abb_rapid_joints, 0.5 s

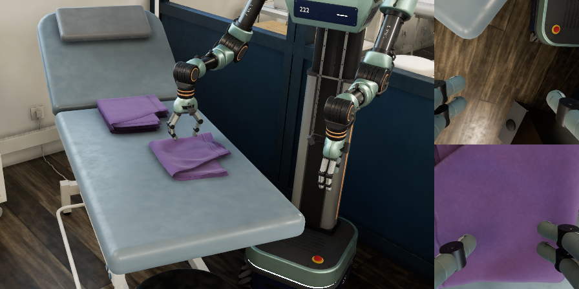R joints 3 21 88 21 -91 36, 432 -367 90, 0 0 -100, 81 -59 0, 60, tips 0 -39 145, 12 38 146, -12 38 146. L joints 22 -4 73 -3 -103 1, 504 207 126, -14 0 -99, -99 0 14, 80, tips 0 49 145, 12 -48 147, -12 -48 147. Torso joints 809. Base. Camera 1962 578 913, -80 -42 -43, -49 87 5
T_ROB_R: MoveAbsJ [2.7,20.9,87.6,21.1,-90.5,35.5], vmax, fine, tool0;
T_ROB_R: g_MoveTo 59.6;
T_ROB_R: Set_thumb [0.0,-39.1,145.5];
T_ROB_R: Set_index [11.5,37.7,146.4];
T_ROB_R: Set_middle [-11.5,37.6,146.3];
T_ROB_L: MoveAbsJ [22.1,-3.7,72.5,-3.0,-102.7,1.2], vmax, fine, tool0;
T_ROB_L: g_MoveTo 79.9;
T_ROB_L: Set_thumb [0.0,48.9,145.4];
T_ROB_L: Set_index [11.5,-48.0,146.7];
T_ROB_L: Set_middle [-11.5,-48.3,146.9];
Set_torso [809.2];
Set_base [0.0,0.0,0.0];

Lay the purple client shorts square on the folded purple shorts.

T_ROB_R: MoveAbsJ [3.0,20.8,87.2,21.0,-90.4,35.4], vmax, fine, tool0;
T_ROB_R: Set_thumb [0.0,-39.3,145.5];
T_ROB_R: Set_index [11.5,37.9,146.4];
T_ROB_R: Set_middle [-11.5,37.9,146.3];
T_ROB_L: MoveAbsJ [22.3,-3.8,72.1,-3.1,-102.6,1.2], vmax, fine, tool0;
T_ROB_L: g_MoveTo 80.3;
T_ROB_L: Set_thumb [0.0,49.1,145.4];
T_ROB_L: Set_index [11.5,-47.6,146.8];
T_ROB_L: Set_middle [-11.5,-48.1,147.0];
Set_base [21.4,-13.5,-6.3];
